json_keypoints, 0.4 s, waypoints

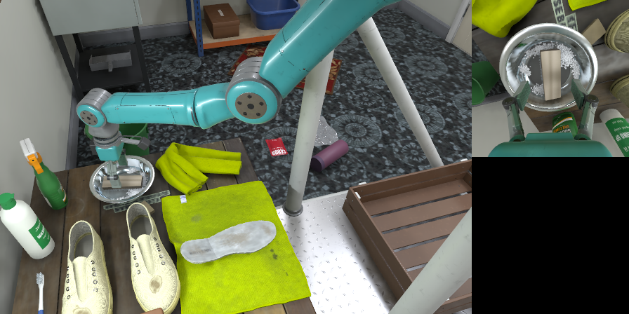R 847 -307 70, 0 -1 -100, 25 97 0, 75. Camera 710 432 812, -19 -68 -71, -96 27 0
{"arm": {"points": [846.4, -306.7, 190.4, 834.8, -353.1, 70.6, 858.7, -261.6, 70.2]}}

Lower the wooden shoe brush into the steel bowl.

{"arm": {"points": [847.2, -308.4, 257.1, 832.0, -363.7, 136.8, 861.7, -251.6, 137.4]}}
